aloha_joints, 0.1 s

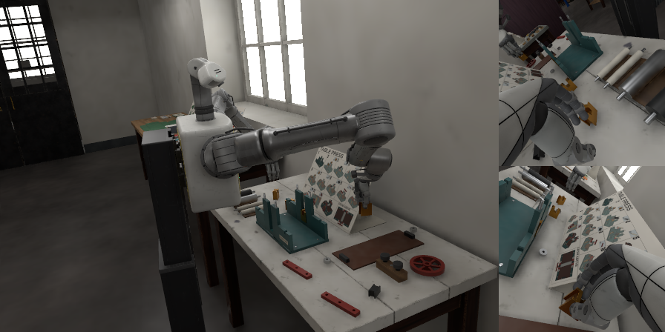R joints 94 48 -108 109 105 -21 -17, 602 -38 162, 0 0 -100, 12 99 0, 15, tips 16 33 134, 25 66 136, 7 62 134, -12 66 132. L joints 65 93 -123 74 -14 66 36, 414 602 100, 0 -1 -100, 3 100 -1, 39, tips 14 -23 134, 25 -78 135, 7 -78 135, -12 -79 131. Torso joints 781. Base. Camera -58 -1287 794, 18 93 -31, 97 -22 -11
[1.135, 1.632, -2.142, 1.288, -0.248, 1.147, 0.631, 0.37, 0.014, -0.023, 0.134, 0.025, -0.078, 0.135, 0.007, -0.078, 0.135, -0.012, -0.079, 0.131, 1.648, 0.843, -1.879, 1.902, 1.832, -0.368, -0.303, 0.14, 0.016, 0.033, 0.134, 0.025, 0.066, 0.136, 0.007, 0.062, 0.134, -0.012, 0.066, 0.132, 0.781, 0.000, 0.000, 0.000]

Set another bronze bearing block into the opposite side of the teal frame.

[1.133, 1.623, -2.141, 1.278, -0.242, 1.149, 0.631, 0.37, 0.014, -0.023, 0.134, 0.025, -0.079, 0.135, 0.007, -0.078, 0.135, -0.012, -0.079, 0.131, 1.640, 0.839, -1.868, 1.887, 1.844, -0.379, -0.319, 0.00, 0.016, 0.050, 0.129, 0.024, 0.055, 0.132, 0.007, 0.061, 0.134, -0.011, 0.062, 0.130, 0.781, -0.034, -0.033, 0.092]
